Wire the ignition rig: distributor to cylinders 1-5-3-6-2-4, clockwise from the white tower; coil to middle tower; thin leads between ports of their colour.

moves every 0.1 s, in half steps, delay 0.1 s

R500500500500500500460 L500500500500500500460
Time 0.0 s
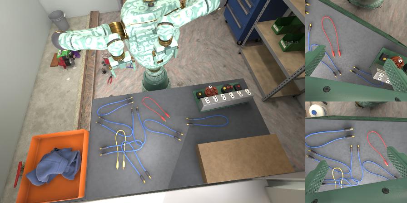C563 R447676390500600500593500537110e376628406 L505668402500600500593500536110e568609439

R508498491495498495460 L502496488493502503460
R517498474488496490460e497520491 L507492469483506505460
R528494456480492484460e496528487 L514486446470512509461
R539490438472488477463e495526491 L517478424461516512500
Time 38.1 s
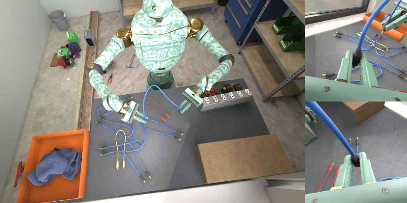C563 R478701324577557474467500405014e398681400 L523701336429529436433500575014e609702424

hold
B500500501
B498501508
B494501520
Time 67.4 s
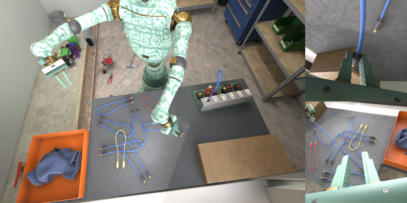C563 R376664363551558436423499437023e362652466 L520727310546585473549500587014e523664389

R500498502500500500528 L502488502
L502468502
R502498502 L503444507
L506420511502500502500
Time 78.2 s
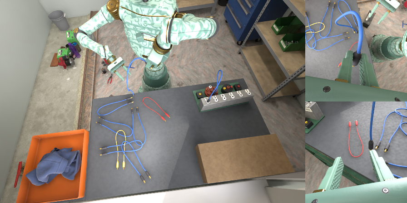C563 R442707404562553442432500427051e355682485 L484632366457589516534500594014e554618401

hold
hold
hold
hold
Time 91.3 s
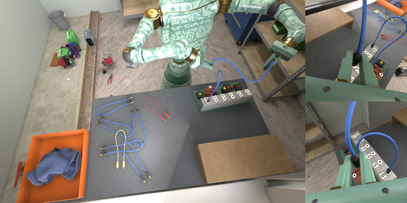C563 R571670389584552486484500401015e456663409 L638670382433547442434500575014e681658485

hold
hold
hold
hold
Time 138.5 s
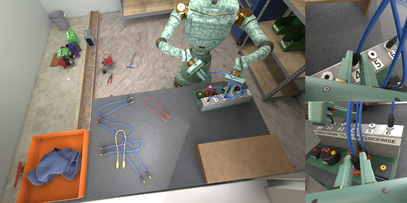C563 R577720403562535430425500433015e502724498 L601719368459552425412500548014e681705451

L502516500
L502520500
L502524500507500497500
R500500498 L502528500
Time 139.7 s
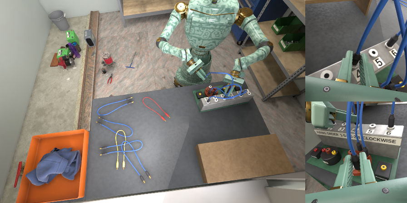C563 R577720403562535430425500433015e502724498 L601721368459551425412500548014e681707451

hold
R500500498
hold
R500500500
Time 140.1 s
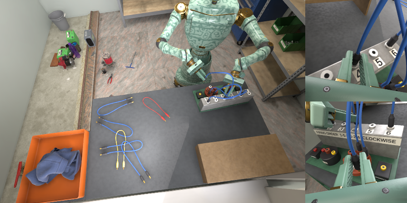C563 R577720403562535430426500433015e502725498 L601721368458551425412500548014e682707451

hold
hold
L501500496
L499496496498500500500
hold
hold
L501494496
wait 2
L501500496
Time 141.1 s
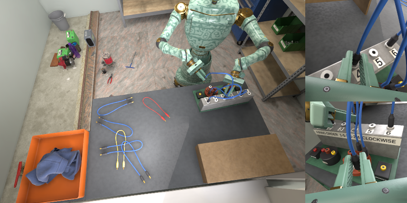C563 R577720403562535430425500433015e502724498 L601721368459552425413500548014e681707451

L500504498500500500500
L500508498
L500512500502500498500
L500518500504498499500
L500522500
L500522500507500497500
hold
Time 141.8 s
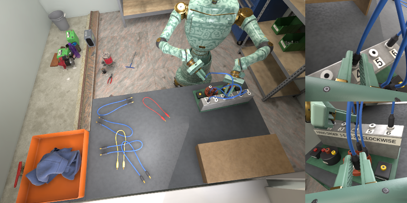C563 R577720403562535430425500433015e502724498 L601721368459551425412500548014e681708451

hold
hold
L502526500
L502530500
L502536500509500497500
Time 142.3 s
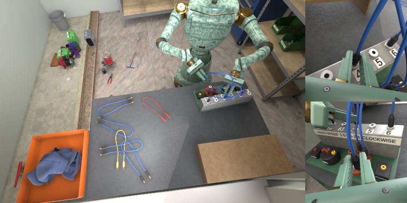C563 R577720403562535430425500433015e502725498 L601721368458551425412500548014e681707451

L500540500
hold
hold
hold
L502542500513500494500
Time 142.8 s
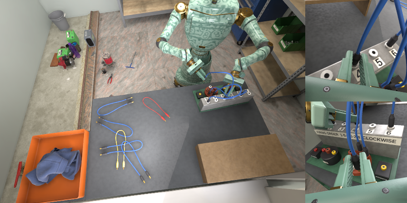C563 R577720403562535430425500433015e502725498 L601721368458550424413500548014e682708451

L502546500
L502548500
L502550500513498494500
hold
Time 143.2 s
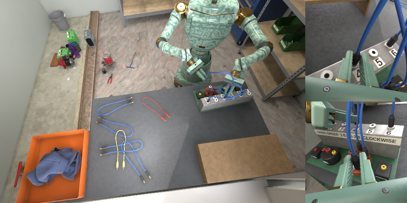C563 R577720404562535430425500433015e502725498 L601721368458550425413500549014e682708451

hold
L500554498
L500556498
hold
hold
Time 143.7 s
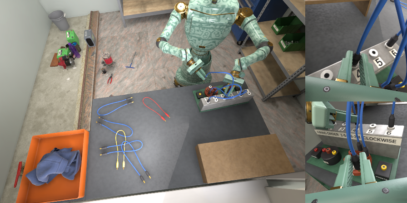C563 R577720404562535430425500433015e502725498 L601721368458550424412500548014e681708451

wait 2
L501548496513500494500
L501540496511500496500
L501532496509500495500
L499524494507500497500
L499516494504498499500
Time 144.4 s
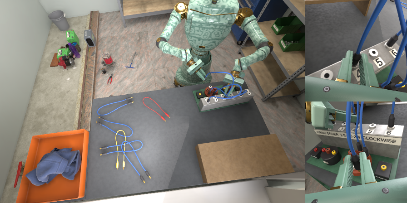C563 R577720403562535430425500433015e502725498 L601722368458550424413500549014e682708451

L499510494502498500500
L499508494
hold
hold
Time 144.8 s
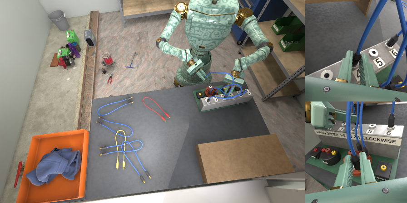C563 R577720403562535430426500433015e502725498 L601722368458551425412499548014e682708451

L499502494
L499498496
L499496496498500500500
hold
hold
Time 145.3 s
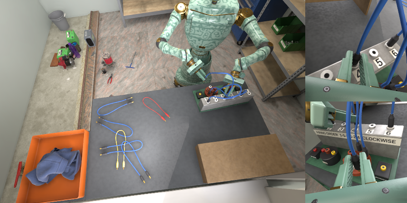C563 R577720403562535430425500433015e502724498 L601722368459552425412499548014e681708451

hold
L501502496498500500500
L501506496500500500500
L500512498502500498500
L500516498
L500522498505500497500
L500528500507500497500
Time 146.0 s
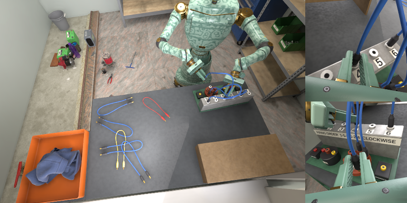C563 R577720403562535430425500433015e502724498 L601722368459552425412499548014e681708451

L502532500509500497500
L502536500511500496500
L502538500
hold
hold
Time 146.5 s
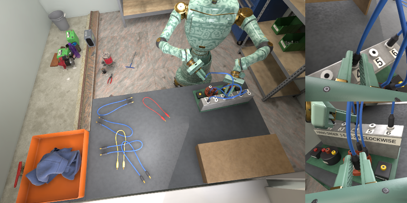C563 R577720403562535430425500433015e502724498 L601722368458552425413499548014e681708451

L502542500
L502546500
L502550500
L502554500
hold
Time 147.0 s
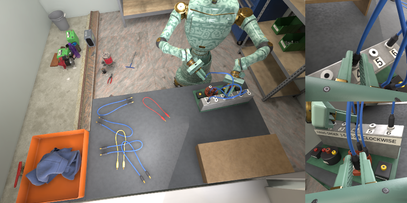C563 R577720404562535430425500433015e502725498 L601722368458550425413500549014e682709452

hold
hold
hold
L500558498
L501560496
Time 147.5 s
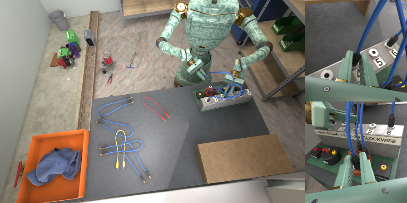C563 R577720404562535430425500433015e502725498 L601722368458550424413500549014e682709452

hold
hold
hold
hold
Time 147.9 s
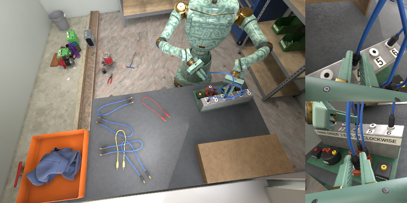C563 R577720404562535430425500433015e502725498 L601722368458550425413499549014e682709452

L501548496513498494500
L501540496511498494500
L499532496509500495500
L499524494507500497500
L499516494504500499500
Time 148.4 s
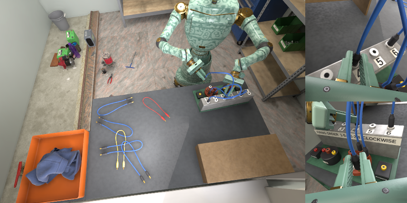C563 R577720403562535430426500433015e502725498 L601722368458551425413500548014e681709451

L499510494502500500500
L499508494
hold
hold
L499504494
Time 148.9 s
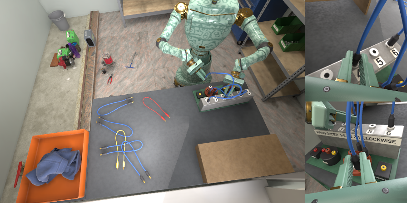C563 R577720403562535430425500433015e502724498 L601722368458552425413499549014e681708451

L499498496
hold
hold
hold
L500498500500500500500
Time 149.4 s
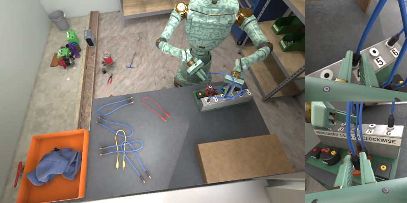C563 R577720403562535430425500433015e502724498 L601722368458553426413499549014e681708451

hold
hold
hold
L500498502
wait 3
L500498502500500500510
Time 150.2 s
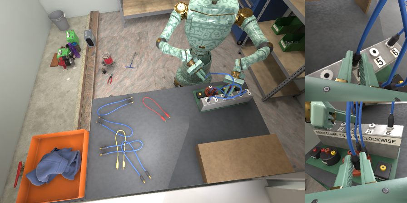C563 R577720403562535430425500433015e502724498 L601722368458553426413499549014e681708451

L500498502500500500508
hold
hold
L504500503
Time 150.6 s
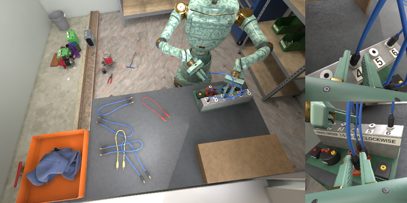C563 R577720403562535430425500433015e502724498 L601722368458553426413499549022e681708451

R502502498 L510498514498498500500
R507506493 L517490529
R520518479 L523476543498500500500
R530530467 L525460545
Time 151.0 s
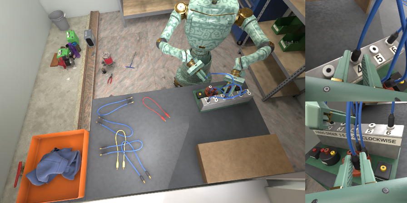C563 R577721402563535430426500433015e503725497 L603721371459552425412499548022e685708452

R530530465500502500500 L517450533
R524526470 L509446518
R515518482 L503454507500500498500
R510510492 L500468502
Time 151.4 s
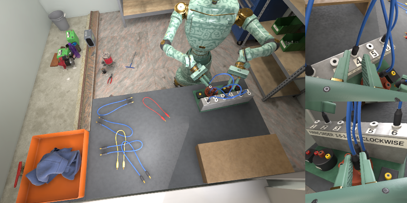C563 R583727394562535430425500434015e511726493 L607711378459552425412500548022e690703454

R503504496 L500484502
hold
hold
hold
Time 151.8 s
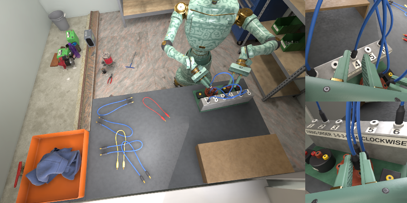C563 R585729393562535430425500434015e513727492 L607707379459552425412500548022e690701454

R502502502
R502506502
R500508502
R500508502
R500510502
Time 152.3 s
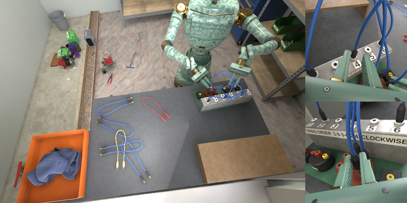C563 R585730393562535430425500434015e513727493 L607707379459552425412500548022e690701454

R500510502
R500510502
R500512502
R502516502
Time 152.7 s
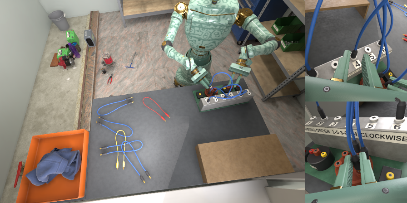C563 R584732393562534429425500434015e513729493 L607707379459552425412500548022e690701454

R502522502504500503500
R502520502506498503500
R502524502
R502524502508500503500
